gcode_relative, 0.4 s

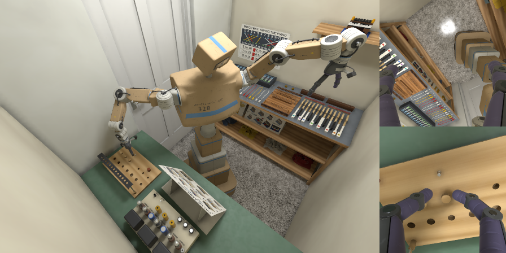R -31 -616 89, 0 0 -100, 97 25 0, 28, tips 0 -23 146, 0 22 147. L 387 436 647, 0 0 -100, 0 -100 0, 126, tips 0 75 146, 0 -74 147. Base. Camera 880 -359 1227, -65 16 -74, 31 95 -7

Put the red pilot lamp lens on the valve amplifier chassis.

T1 G91 G1 X-58.5 Y-17.1 Z-9.7 A0.0 B0.0 C-16.0 S27.7
